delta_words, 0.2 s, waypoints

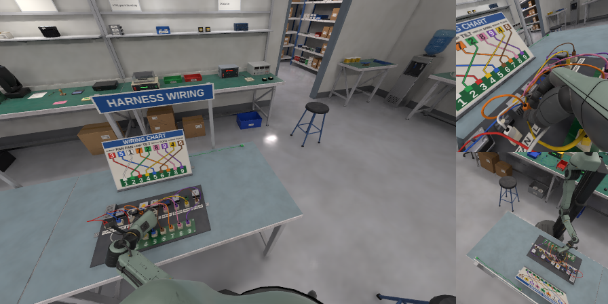R -449 812 407, -55 64 54, 74 7 67, 1, tips 20 42 149, 23 70 150, 8 54 75, -13 51 67. Base. Head 46 42. Camera 1660, 0 67 74, 100 0 0

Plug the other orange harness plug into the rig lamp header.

R down 3 away 1 tipaway 0 close 1t502521493i502480493m500500500r500500500 B500500500 E499500
